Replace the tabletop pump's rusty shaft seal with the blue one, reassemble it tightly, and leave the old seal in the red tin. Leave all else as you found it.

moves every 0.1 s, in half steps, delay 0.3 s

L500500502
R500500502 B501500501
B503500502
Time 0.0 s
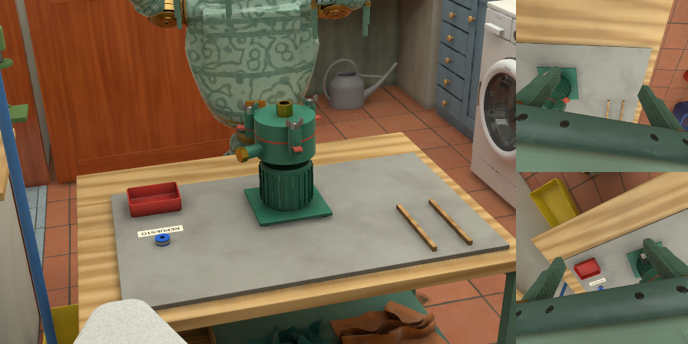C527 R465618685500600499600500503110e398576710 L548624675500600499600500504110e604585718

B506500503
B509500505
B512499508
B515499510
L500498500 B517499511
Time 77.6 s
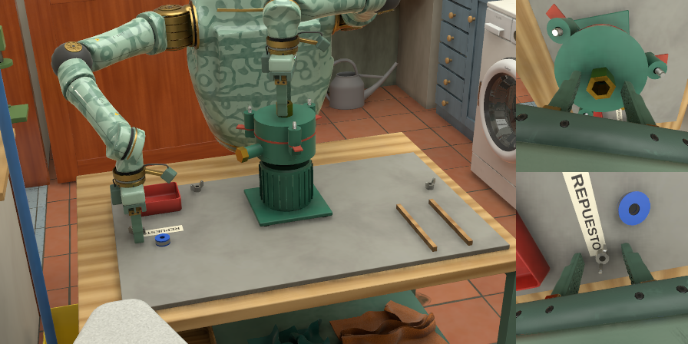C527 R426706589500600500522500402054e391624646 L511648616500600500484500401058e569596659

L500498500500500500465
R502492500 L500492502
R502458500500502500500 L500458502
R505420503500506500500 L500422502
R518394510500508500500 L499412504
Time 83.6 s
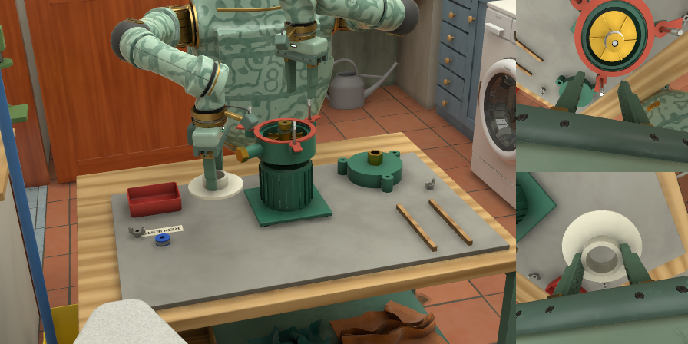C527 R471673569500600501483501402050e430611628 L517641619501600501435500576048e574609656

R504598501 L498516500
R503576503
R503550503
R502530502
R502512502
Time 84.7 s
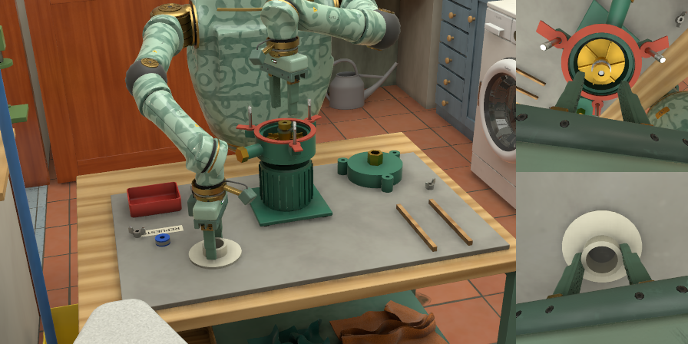C527 R470705567500600500483500401050e435630628 L511647616500600500441500581048e568615655

L500528500500596502500
L500528500500564500500
L500526502500528500460
L500518502500508500460
L500506502500500500463
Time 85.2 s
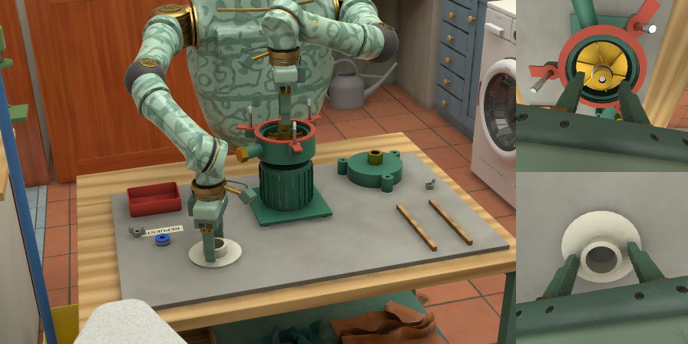C527 R470705567500600499483499401069e434630627 L512654616500600500509500600048e566626654

L500502500
R500494500 L500502500498490500500
R499460504500502500500 L500502500498450498500
R495424511500502500481 L500502500500404498500
R485406532502504500500 L500502500500384498500
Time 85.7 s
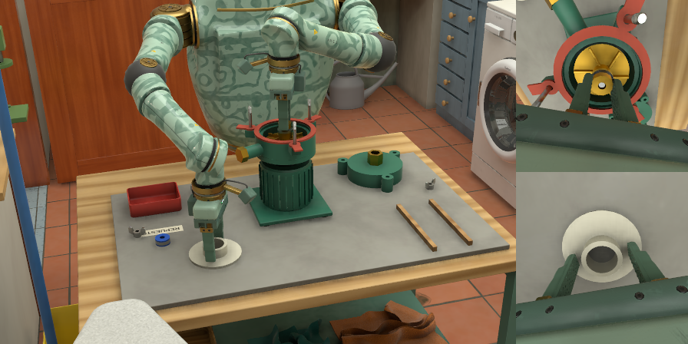C527 R470705567500600499483499401069e434630627 L511656616500600500516500599027e566628654

R474402552502506500500 L500502500500378498500
R468404563502508500500 L500502500502378498500
R467406568502508500500 L500502500502378498500e507464504
R466408572502508500500 L500502500502380498500
R466408572502508500500 L500504500502380498500
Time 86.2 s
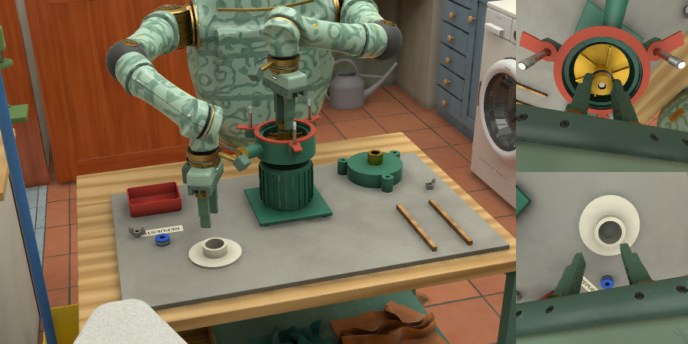C527 R466684575500600499479499402050e418614631 L511656616499600499432500573027e570618655

R466410572502508500500 L500504500502380498500
R468414571502506500500 L500504500502380498500
R472428562504504501500 L500504500502380498500
R478446546504504501500 L500504500502380498500
R485464530 L500504500502380498500
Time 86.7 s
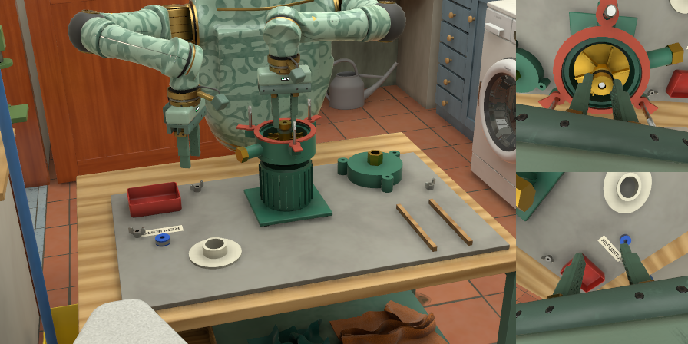C527 R457659594500600498472498404050e400602642 L511656616499600499404499470027e571607656

R492478519 L500504500502378498500
R496490509 L500504500502380498500
L500504500502380498500e481454514
L500504500502378498500
R500500498 L500504498502378498500e485472511
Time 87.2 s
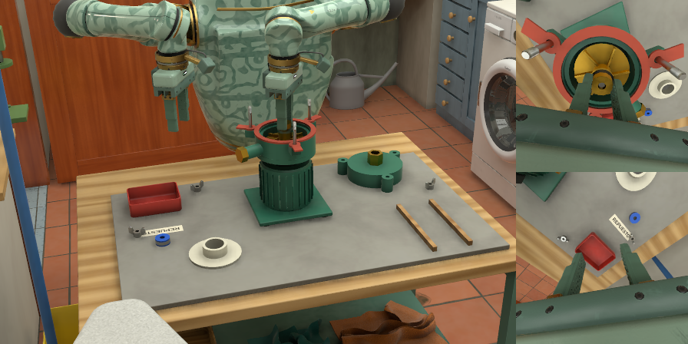C527 R453648603500600499470499405050e396598647 L511656616499600499473499404027e570598658

L502504498502380498500e491488504
L502504498502380498500e498498502
L500504498502380498500e496502499
L500504498502380498500e500504500
L500504498500380498500e500506498
